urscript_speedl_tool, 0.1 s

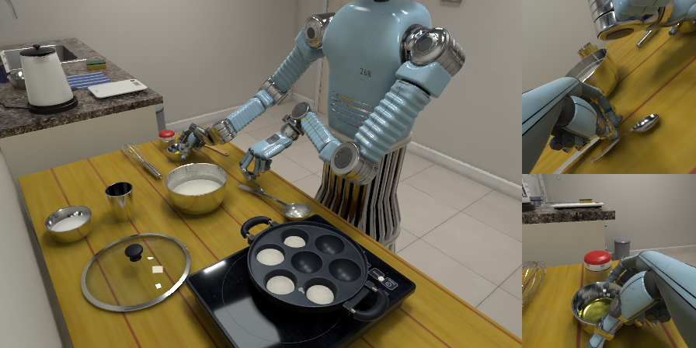R -291 648 1242, -62 77 -19, -28 0 96, 82, tips 16 35 128, 26 136 128, 6 132 127, -9 61 64, -21 61 55. L -13 637 1058, -2 100 4, 90 0 44, 0, tips 18 -85 124, 26 -102 125, 7 -102 126, -9 -62 67, -21 -61 59. Camera 1458, 0 52 86, 100 0 0

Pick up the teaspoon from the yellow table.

speedl(in_tool([0.000, 0.000, 0.000, 0.00, 0.00, 0.00]), a=5) # right
rq_move(96) # right
set_thumb([0.000, 0.000, 0.000]) # right
set_index([0.000, 0.000, 0.000]) # right
set_middle([0.000, 0.000, 0.000]) # right
set_ring([-0.001, -0.005, -0.021]) # right
set_little([-0.003, 0.001, -0.018]) # right
speedl(in_tool([0.000, 0.000, 0.000, 0.00, 0.00, 0.00]), a=5) # left
rq_move(255) # left
set_thumb([0.000, 0.000, 0.000]) # left
set_index([0.000, 0.000, 0.000]) # left
set_middle([0.000, 0.000, 0.000]) # left
set_ring([0.000, 0.000, 0.000]) # left
set_little([0.000, 0.000, 0.000]) # left
